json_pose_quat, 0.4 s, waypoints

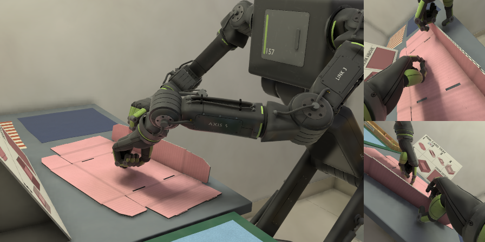R 489 -114 46, 44 14 -88, 85 25 47, 28, tips 16 17 107, 16 76 108, 6 44 74, -10 40 66, -21 39 60. L 571 21 9, 0 -3 -100, -24 97 -3, 0, tips 33 -78 94, 29 -110 121, 5 -40 64, -10 -37 58, -22 -38 55. Base. Camera 981 828 438, -53 -79 -31, -84 54 3
{"right": {"position": [0.489, -0.114, 0.046], "rotation": [0.141, 0.579, 0.779, 0.194], "gripper": 0.028, "thumb": [0.016, 0.017, 0.107], "index": [0.016, 0.076, 0.108], "middle": [0.006, 0.044, 0.074], "ring": [-0.010, 0.040, 0.066], "little": [-0.021, 0.039, 0.060]}, "left": {"position": [0.571, 0.021, 0.009], "rotation": [0.001, -0.119, 0.993, -0.015], "gripper": 0.000, "thumb": [0.033, -0.078, 0.094], "index": [0.029, -0.110, 0.121], "middle": [0.005, -0.040, 0.064], "ring": [-0.010, -0.037, 0.058], "little": [-0.022, -0.038, 0.055]}, "base": [0.000, 0.000, 0.000]}

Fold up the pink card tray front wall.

{"right": {"position": [0.486, -0.114, 0.043], "rotation": [0.141, 0.579, 0.779, 0.193], "thumb": [0.017, 0.017, 0.106], "index": [0.016, 0.076, 0.107], "ring": [-0.011, 0.040, 0.066], "little": [-0.021, 0.040, 0.060]}, "left": {"position": [0.569, 0.023, 0.002], "rotation": [-0.001, -0.117, 0.993, -0.002], "thumb": [0.034, -0.079, 0.095], "index": [0.029, -0.103, 0.123], "ring": [-0.010, -0.038, 0.058], "little": [-0.021, -0.038, 0.055]}}
